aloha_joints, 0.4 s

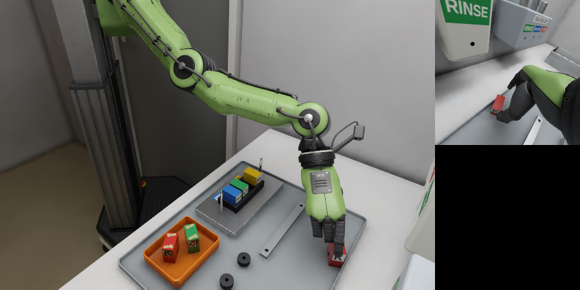R joints 41 46 36 -64 85, 503 -713 81, 27 -8 -96, -28 -96 0, 42, tips 15 8 124, 14 86 125, 6 44 74, -10 40 66. Torso joints 716. Camera 249 -1064 537, 6 83 -56, 100 -7 0
[0.710, 0.808, 0.632, -1.108, 1.477, 0.44, 0.015, 0.008, 0.124, 0.014, 0.086, 0.125, 0.006, 0.044, 0.074, -0.010, 0.040, 0.066, 0.716]

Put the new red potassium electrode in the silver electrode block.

[0.666, 0.793, 0.606, -0.980, 1.566, 0.25, 0.015, 0.021, 0.124, 0.014, 0.074, 0.125, 0.006, 0.044, 0.074, -0.010, 0.040, 0.066, 0.716]
